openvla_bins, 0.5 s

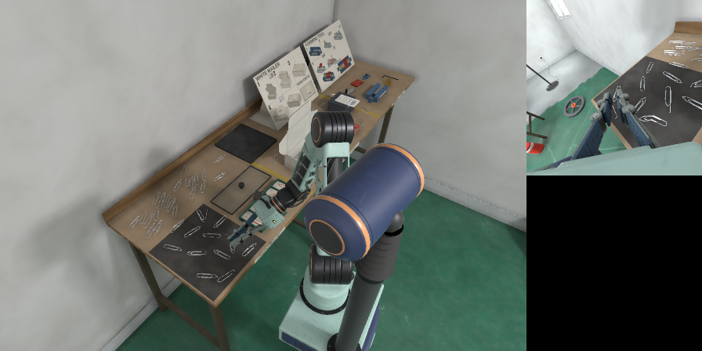R -98 221 1274, -77 63 12, -38 -59 71, 12. Base. Camera 1186, -2 -71 -70

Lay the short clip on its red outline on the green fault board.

134 206 119 155 118 79 23 128 128 128
